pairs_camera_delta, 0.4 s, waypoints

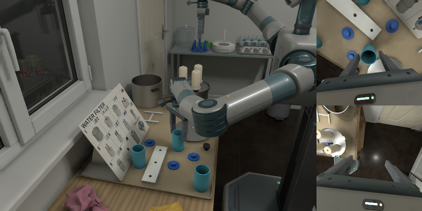R 279 -466 1636, 3 88 48, 25 -47 84, 128. L 98 140 1202, 3 88 48, -55 -39 74, 75. Base. Camera 790, -3 -88 -48

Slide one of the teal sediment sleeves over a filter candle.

R: position x=+0 y=+0 z=+1 rotation rx=+0.0 ry=+0.0 rz=+0.0 | L: position x=+0 y=+5 z=+2 rotation rx=+0.0 ry=+0.1 rz=+0.3 | base forward=+0 left=+0 turn_left=+0.0
